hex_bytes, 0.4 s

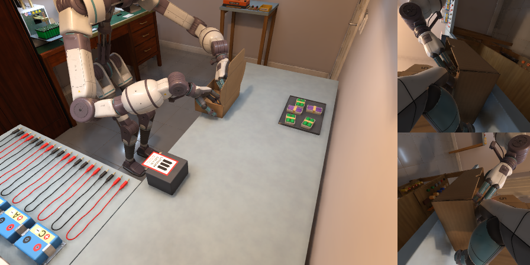R 82 708 976, 64 68 -35, 47 1 88, 40, tips 22 29 153, 29 91 155, 6 88 155. L 178 707 1165, 61 71 -34, 48 1 88, 61, tips 21 -18 153, 30 -100 155, 6 -98 154. Base. Camera 1582, -1 66 75, 100 1 0

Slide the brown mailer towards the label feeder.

7628088997FA82E8057AE7FE7B77FD8008537FE80084C7FE7458048948067EA8037D580081980080080D800800800800800800800
